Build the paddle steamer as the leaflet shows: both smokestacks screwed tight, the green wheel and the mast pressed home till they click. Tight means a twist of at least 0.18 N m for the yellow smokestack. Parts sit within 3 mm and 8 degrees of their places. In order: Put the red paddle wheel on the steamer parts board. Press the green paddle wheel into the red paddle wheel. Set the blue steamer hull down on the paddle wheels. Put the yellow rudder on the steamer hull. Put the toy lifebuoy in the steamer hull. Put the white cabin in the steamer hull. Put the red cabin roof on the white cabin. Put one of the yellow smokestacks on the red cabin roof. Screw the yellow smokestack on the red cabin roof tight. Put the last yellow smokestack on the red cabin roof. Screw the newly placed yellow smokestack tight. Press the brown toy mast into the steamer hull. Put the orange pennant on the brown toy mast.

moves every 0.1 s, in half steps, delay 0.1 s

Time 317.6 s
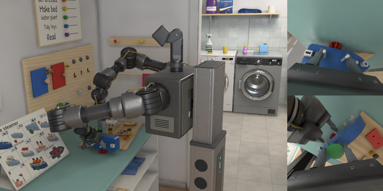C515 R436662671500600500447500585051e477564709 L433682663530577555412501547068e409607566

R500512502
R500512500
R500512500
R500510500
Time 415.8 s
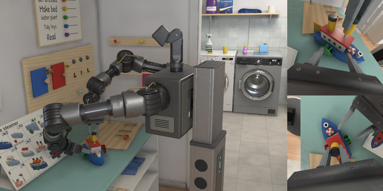C515 R428663652500600499402500482026e472565689 L416679645551553568580500440073e409600552

hold
R500500502
R498504502
R498508502e496514500
R498512500e494522503
R500512500e494522505
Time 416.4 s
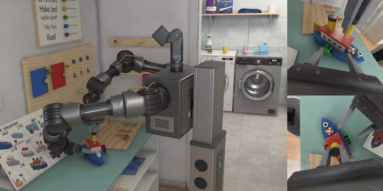C515 R428664653500600500402500483026e472566689 L416679645551553568580500440073e409600552

R500512500
R502512500
R502514500
R502520500
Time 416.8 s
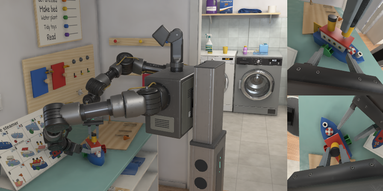C515 R428665653500600499401500483026e472569690 L416679645551553568580500440073e409600552

R498492500
hold
hold
hold
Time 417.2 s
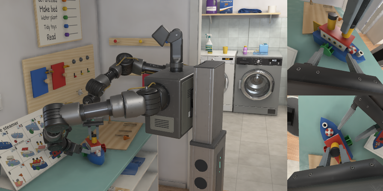C515 R428666653500600499402500483026e472569690 L415679645551553568580500440073e409600552

hold
hold
hold
hold
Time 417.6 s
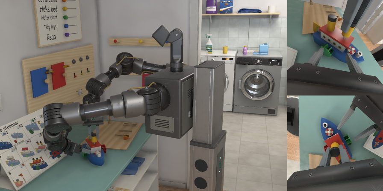C515 R428665653500600499402500483026e472569690 L416679645551553568580500440073e409600552

R502496500
R502492500
hold
hold
hold
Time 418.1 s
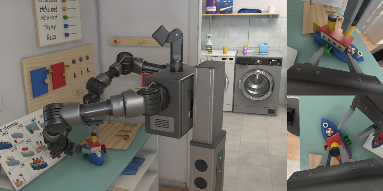C515 R428664653500600499402500483026e472568690 L416679645551553568580500440073e409600552

hold
R500504500502500500500
R500508500
R500512500
R500512502
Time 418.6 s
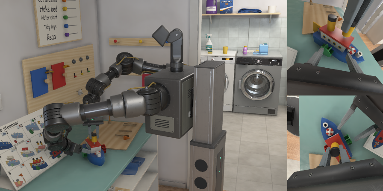C515 R428665652500600500402500483026e472569689 L416679645551553568580500440073e409600552

R500512502
R500510500
R500510500
R500510500
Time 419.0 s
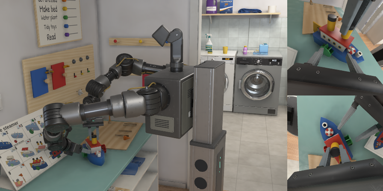C515 R428667653500600500402500483026e471570689 L416679645551553568580500440073e409600552

hold
hold
R500500500
hold
hold
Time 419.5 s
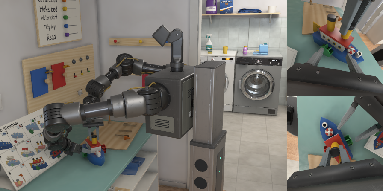C515 R428668653500600500402500483026e471570689 L416679645551553568580500440073e409600552

hold
hold
hold
R500502498500546500500
R500502498500592500500
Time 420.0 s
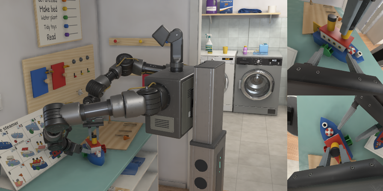C515 R428667653500600500401500484026e471570689 L416679645551553568580500440073e409600552

R500504500500622500500
R500504500500626500500
R500504500500628500500
R500502500500626500500e499518506
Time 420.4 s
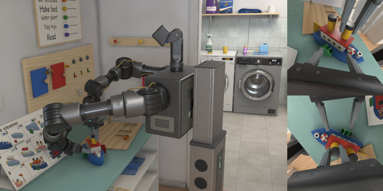C515 R428668652500600500419500558026e470576691 L416679645551553568580500440073e410600552

R500502500500626500500
R500504500500626500500e500502502
R502504500500624500500e500498498
R502504500500624500500e500498498
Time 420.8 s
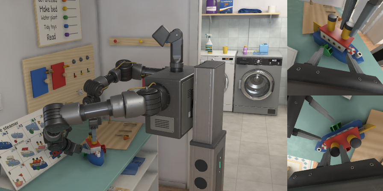C515 R428668652500600500489500599026e470579692 L416679645551553568580500440073e409600552

R500504500500626500500e500502502
R500504500500624500500e500500500
R500504502500624500500
R500504502500626500500e500504502
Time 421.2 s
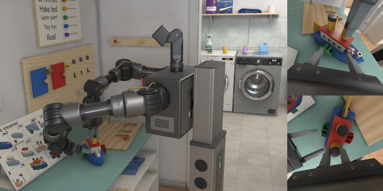C515 R428668652500600500566500575026e470578692 L416679645551553568580500440073e410600552

R500504502500626500500e500498500
R500504502500626500500e500498498
R500504502500626500500e500502502
R500504502500624500500e500502500
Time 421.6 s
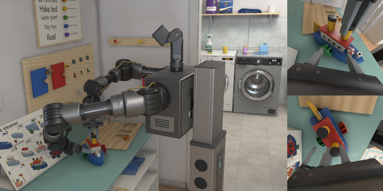C515 R428668652500600500599500511026e470578692 L416679645551553568580500440073e410600552

R500504502500624500500e500502504
R500504502500626500500e500504504
R500504502500626500500e500504504
R502504502500624500500e498510500
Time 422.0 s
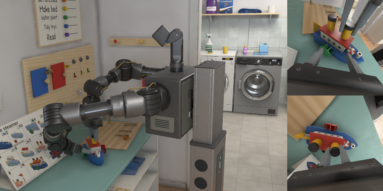C515 R428668652500600500575500434026e470578692 L416679645551553568580500440073e409600552

R502504502500624500500e500502502
R502504502500618500500
R500504502500578500500
R500502502500534500500
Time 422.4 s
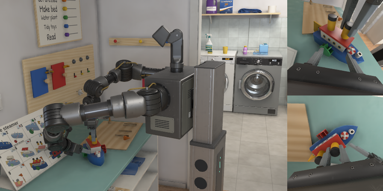C515 R428668652500600500495500400026e470579692 L416679645551553568580500440073e409600552

hold
hold
R500502500500500500513
hold
hold
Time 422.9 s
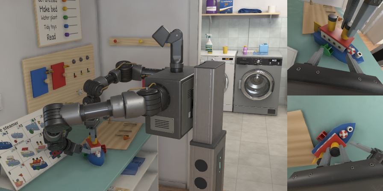C515 R428668652500600500487500401026e470580693 L416679645551553568580500440073e409600552

hold
R500500500500492500500
R500500500500452500500
R500500500500406500500e501474490
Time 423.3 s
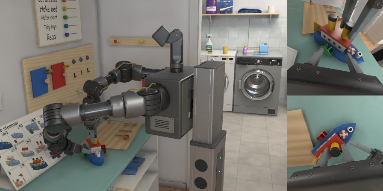C515 R428668652500600500491500400039e470581693 L416679645551553568580500440073e409600552

R502500500500378500500
R502498500500370500500
R502500500500370500500e505464486
R500498500500372500500
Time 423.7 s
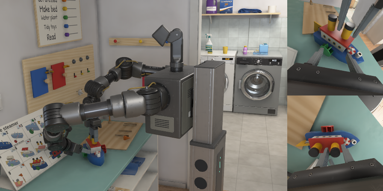C515 R428668652500600500564500424039e470576691 L416679645551553568580500440073e409600552

R500500502500370500500e503478490
R500498500500370500500e500496498
R500500500500372500500e500502504
R500500500500372500500e500500500
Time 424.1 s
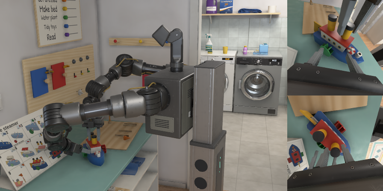C515 R428668652500600500600500500039e471571689 L416679645551553568580500440073e410600552

R500500502500370500500e500500500
R500500500500370500500e500498498
R500500500500372500500e500500500
R500500500500370500500e500502500
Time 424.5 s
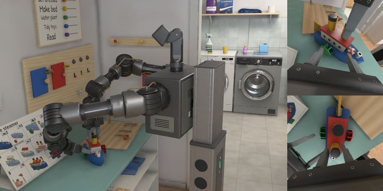C515 R428668653500600500566500575039e471571689 L416679645551553568580500440073e410600552

R500500500500372500500e500500498
R500500500500370500500e500500500
R502498500500370500500e500498500
R502500500500370500500e500500502
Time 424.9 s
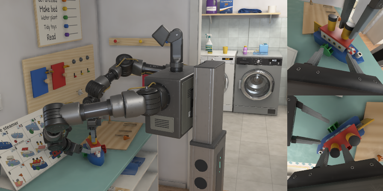C515 R428668652500600501485500599039e471571688 L416679645551553568580500440073e409600552

R500500500500370500500e500500502
R500500500500370500500e500498500
R500500500500372500500e500498500
R500500500500370500500e500502504
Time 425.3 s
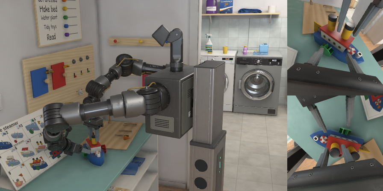C515 R428668652500600500422500562039e471571689 L416679645551553568580500440073e409600552

R500500500500372500500e500500500
R500500500500372498500e502494498
R500498500500370498500
R500498500500378500460
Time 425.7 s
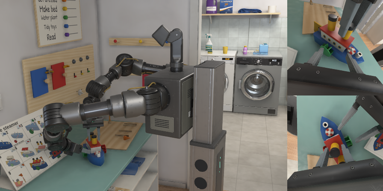C515 R428668652500600500404500470039e471570688 L416679645551553568580500440073e410600552

R500498500500418500500
R502500500500464500500
hold
hold
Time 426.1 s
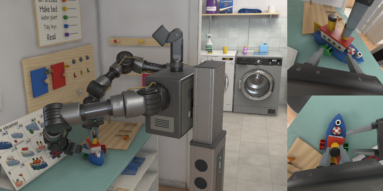C515 R428668652500600500429500430027e472567686 L416679645551553568580500440073e409600552

hold
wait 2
R500500502500546500500
R500502502500594500500
R500502502500624500500
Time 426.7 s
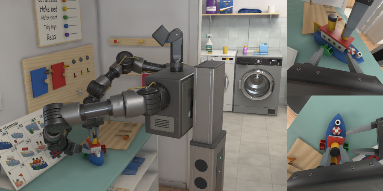C515 R428668652500600500423500436026e472567687 L416679645551553568580500440073e409600552

R500502500500628500500
R500502500500628500500
R500502500500628500500
R500502500500630500500
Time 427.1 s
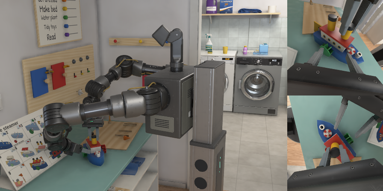C515 R428668652500600500401500513026e471573690 L416679645551553568580500440073e409600552

R500500500500628500500
R500500500500628500500e498516504
R500502500500630500500e500502502
R500502500500626500500e500496496
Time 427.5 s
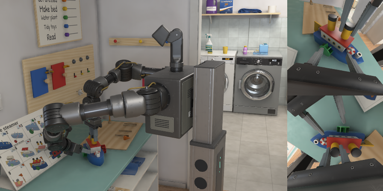C515 R428668652500600500446500584026e470579692 L416679645551553568580500440073e409600552

R500502500500628500500e500500498
R500502500500628500500e500502500
R500502500500628500500e500502500
R500502500500628500500e500500498
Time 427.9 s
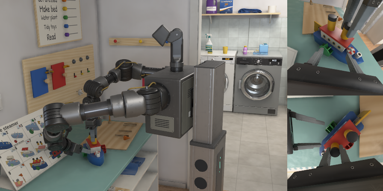C515 R428668652500600500517500599026e470579692 L416679645551553568580500440073e409600552

R500502500500628500500e500500502
R500502500500626500500e500500500
R502502502500628500500e500502502
R502502502500628500500e500502502
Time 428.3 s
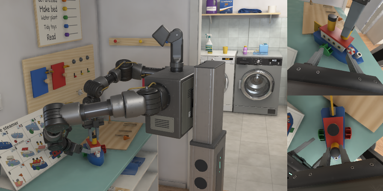C515 R428668652500600500590500543026e470579692 L416679645551553568580500440073e409600552

R502502502500628500500e500500502
R500502500500628498500e500500500
R500502500500628500500e500502500
R500502500500628500500e500500498
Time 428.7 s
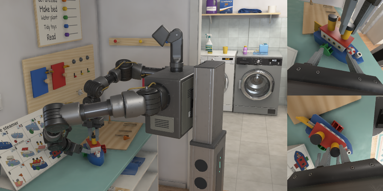C515 R428668652500600500592500461026e470578692 L415679645551553568580500440073e410600552

R500502500500628500500
R500502500500628500500e500504504
R502502500500620500500
R502502500500580500500
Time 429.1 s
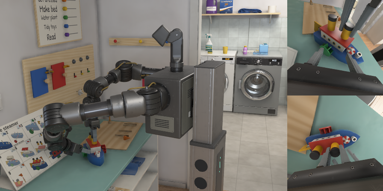C515 R428668652500600500531500405026e470580692 L416679645551553568580500440073e409600552

R500500500500536500500
hold
hold
R500500500500500500513
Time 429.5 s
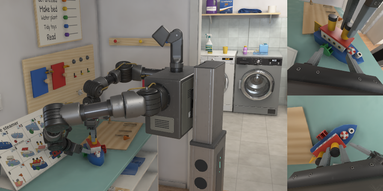C515 R428668652500600500495500400026e470581693 L416679645551553568580500440073e409600552

hold
hold
hold
R500500500500492500500
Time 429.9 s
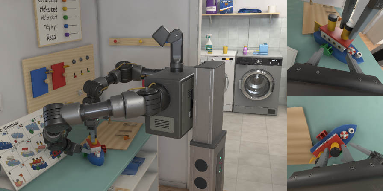C515 R428668652500600500495500400039e470581693 L416679645551553568580500440073e409600552

R500500500500452500500
R500500500500408500500
R500500500500380500500e503464492
R502498500500372500500
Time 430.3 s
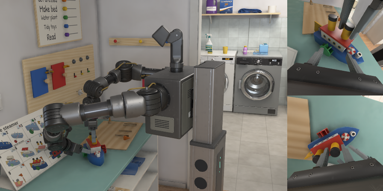C515 R428669652500600500523500403039e470580692 L416679645551553568580500440073e409600552

R502498500500372500500
R502500500500372500500
R500500502500374500500
R500500502500372500500e501488494
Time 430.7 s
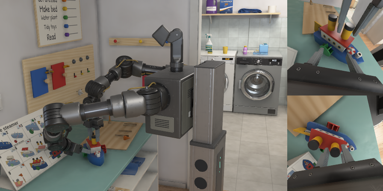C515 R428668652500600500583500444039e471573690 L416679645551553568580500440073e410600552

R500498500500372500500e500500498
R500500500500372500500e500500500
R500500500500372500500e500500498
R500500500500372500500e500500500
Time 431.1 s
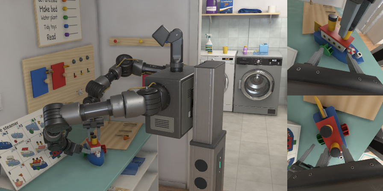C515 R428668652500600500593500536039e471571689 L416679645551553568580500440073e409600552

R502500500500374500500e498506500
R500500500500374500500e500500500
R500500500500374500500e500500498
R500500500500372500500e500500498
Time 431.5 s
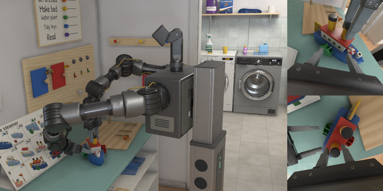C515 R428668652500600500535500594039e471571689 L416679645551553568580500440073e410600552

R500498500500372500500e500500500
R500500500500372500500e500500500
R500500500500372500500e500500500
R500500500500372500500e500500500
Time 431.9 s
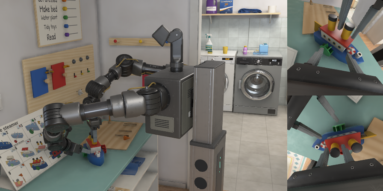C515 R428668652500600500462500592039e471571688 L416679645551553568580500440073e409600552

R500500500500374500500e500500502
R500500500500374500500e500500502
R502500500500374500500e500498500
R502500500500372500500e500498500
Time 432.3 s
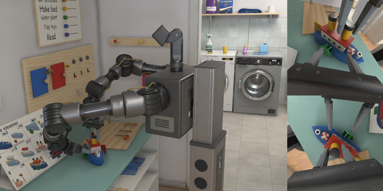C515 R428668652500600500402500522039e471571689 L416679645551553568580500440073e409600552

R500498502500372500500
R500498502500380500460
R500498502500420500500
R502500500500464498500
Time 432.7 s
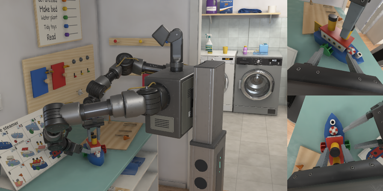C515 R428668653499600500413500450039e471569688 L416679645551553568580500440073e410600552

R500500500
hold
hold
R500500500500548500500
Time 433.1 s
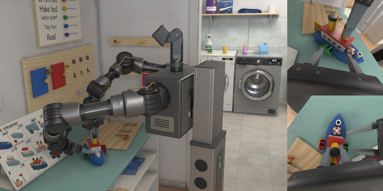C515 R428668652500600500429500430027e472567687 L416679645551553568580500440073e410600552

R500500500500596500500
R500500500500626500500
R500500500500628500500
R502500500500628500500
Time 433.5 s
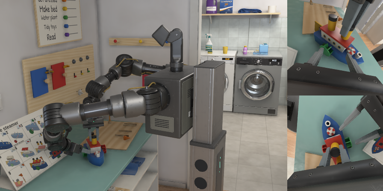C515 R428668652500600500401500483027e471571689 L416679645551553568580500440073e410600552

R502500500500628500500
R500500502500628500500
R500500502500628500500e499522508
R500500502500628500500e500508504
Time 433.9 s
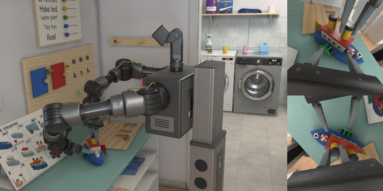C515 R428668652500600500416500554027e470578691 L416679645551553568580500440073e410600552

R502500502500628500500e500500500
R500500502500628500500e500500502
R500500502500630500500e500498502
R500500502500628500500e500498500
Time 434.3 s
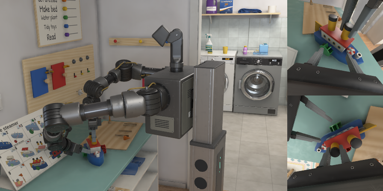C515 R428668652500600500496500600027e470579692 L416679644551553568580500440073e409600552

R500500502500630500500e500500504
R500500502500628500500e500500500
R500500502500628500500e500500500
R500500502500628500500e500500502
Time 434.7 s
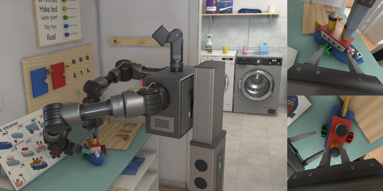C515 R428669652500600500573500569027e470579692 L416679645551553568580500440073e409600552

R500500502500630500500e500500502
R500500504500628500500e500500502
R500500504500628500500e500502504
R500500504502630500500e500502500
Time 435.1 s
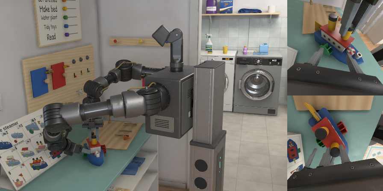C515 R428669652500600500600500501027e470579692 L416679645551553568580500440073e409600552

R500500504502628500500e500498498
R500500502500630500500e500500500
R500500502500628500500e500498500
R500500502500628500500
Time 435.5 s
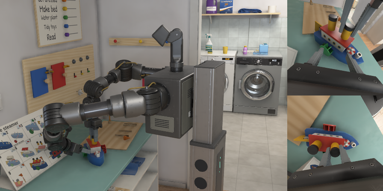C515 R428669652500600499557500418027e470579692 L416679645551553568580500440073e409600552

R500500502500618500500e498514504
R500500502500582500500
hold
hold
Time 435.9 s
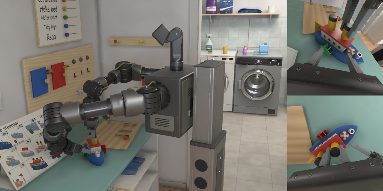C515 R428669652500600500494500400027e470581693 L416679645551553568580500440073e410599553

hold
R502500502500500500513
hold
hold
hold
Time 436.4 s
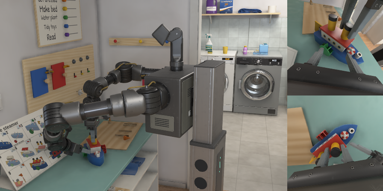C515 R428669653500600500493500400040e470581693 L416679645551553568580500440073e410600553

R500500498500492500500
R500500498500452500500
R500500500500408500500
R500498500500380500500
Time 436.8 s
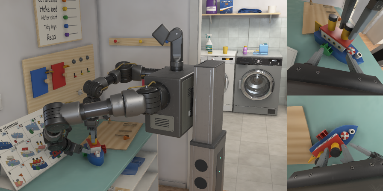C515 R428669652500600500497500400040e470581693 L416679645551553568580500440073e410600553

R500498500500374500500e503462486
R502500500500372500500
R502500500500372500500
R500500500500372500500
